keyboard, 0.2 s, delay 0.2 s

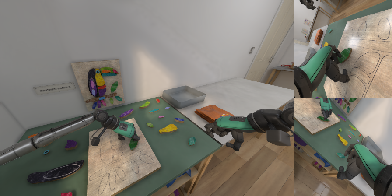R 282 339 256, 0 100 0, -61 0 79, 25, tips 16 20 106, 17 75 108, 6 43 74, -10 40 66, -21 39 60. L -99 465 361, 3 97 25, -99 0 12, 29, tips 16 -16 107, 16 -77 106, 6 -44 74, -10 -41 65, -22 -40 59. Base. Camera 1288, 0 48 88, 100 1 0

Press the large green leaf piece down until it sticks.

L> r7 x7 thumb 1 -6 -1 index 0 5 -1
